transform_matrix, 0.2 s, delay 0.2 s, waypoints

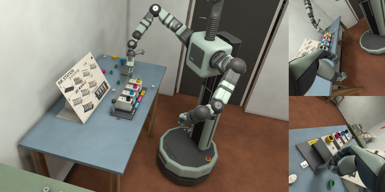R 471 -262 940, 0 0 -100, 49 87 0, 20, tips 13 23 104, 20 55 105, 5 55 105, -9 36 47. L 454 428 1011, 0 0 -100, 0 100 0, 39, tips 13 -14 105, 20 -65 105, 5 -65 105, -8 -34 56. Base. Camera 1070 1144 1864, -37 -72 -59, -91 41 7
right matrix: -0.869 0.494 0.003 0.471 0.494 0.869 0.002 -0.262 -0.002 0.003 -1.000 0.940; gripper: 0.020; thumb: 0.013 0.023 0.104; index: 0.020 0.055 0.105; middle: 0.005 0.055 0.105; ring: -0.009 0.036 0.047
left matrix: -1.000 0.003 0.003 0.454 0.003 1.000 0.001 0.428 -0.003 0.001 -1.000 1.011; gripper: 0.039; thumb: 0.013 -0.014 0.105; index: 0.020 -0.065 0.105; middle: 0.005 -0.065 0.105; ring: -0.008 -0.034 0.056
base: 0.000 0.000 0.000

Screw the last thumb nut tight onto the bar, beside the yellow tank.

right matrix: -0.618 0.786 0.001 0.470 0.786 0.618 0.001 -0.262 0.000 0.001 -1.000 0.939; gripper: 0.005; thumb: 0.013 0.037 0.100; index: 0.019 0.049 0.103; middle: 0.005 0.048 0.102; ring: -0.009 0.035 0.048
left matrix: -1.000 0.003 0.005 0.454 0.003 1.000 0.000 0.428 -0.005 0.000 -1.000 1.011; gripper: 0.038; thumb: 0.014 -0.013 0.104
